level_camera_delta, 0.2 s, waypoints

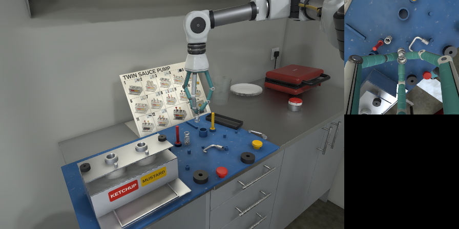R 73 341 749, 0 100 0, 67 0 -74, 15, tips 0 -14 199, 13 7 199, -11 7 199. Base. Camera 525, -2 43 90, 100 6 0

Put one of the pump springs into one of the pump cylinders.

R454482457500500500485t500509498i487493495m512492495 B500500500
